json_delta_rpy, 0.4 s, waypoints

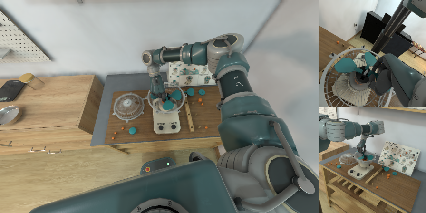R 481 -125 193, -2 -19 -98, -99 13 -1, 1, tips 18 34 106, 19 56 109, 7 45 63, -10 43 56, -22 42 51. Base. Head -14 60. Camera 119 -19 724, 48 -11 -87, -23 -97 0

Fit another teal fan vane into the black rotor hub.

{"arm": {"position": {"x": -0.5, "y": 0.2, "z": -8.5}, "rotation": {"roll": 0.1, "pitch": 0.1, "yaw": 0.5}, "grip": 0.00, "thumb": {"thumb_x": 0.9, "thumb_y": 7.1, "thumb_z": -3.2}, "index": {"index_x": 0.9, "index_y": -8.5, "index_z": -4.6}, "middle": {"middle_x": 0.0, "middle_y": 0.0, "middle_z": -0.1}, "ring": {"ring_x": 0.3, "ring_y": -0.1, "ring_z": 0.1}, "little": {"little_x": 0.6, "little_y": -0.7, "little_z": 0.1}}}
